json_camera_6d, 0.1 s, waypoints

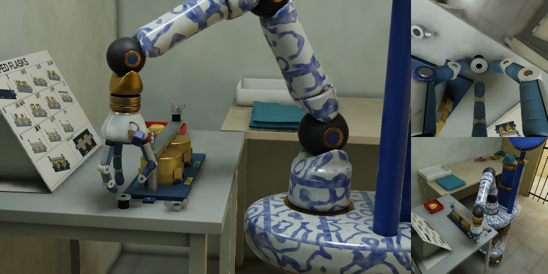R -164 91 1170, -6 97 25, -99 -8 10, 39, tips 0 -29 147, 24 13 147, -24 14 147. Base. Camera 420, 2 -97 -24
{"arm": {"position": [-0.164, 0.091, 1.170], "rotation": [-0.116, 0.239, -0.964, -0.992, -0.084, 0.099], "gripper": 0.039, "thumb": [0.000, -0.029, 0.147], "index": [0.024, 0.013, 0.147], "middle": [-0.024, 0.014, 0.147]}, "base": [0.000, 0.000, 0.000]}

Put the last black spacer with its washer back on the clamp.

{"arm": {"position": [-0.165, 0.116, 1.177], "rotation": [-0.116, 0.239, -0.964, -0.992, -0.085, 0.098], "gripper": 0.040, "thumb": [0.000, -0.028, 0.146], "index": [0.024, 0.014, 0.147], "middle": [-0.024, 0.014, 0.147]}, "base": [0.000, 0.000, -0.001]}
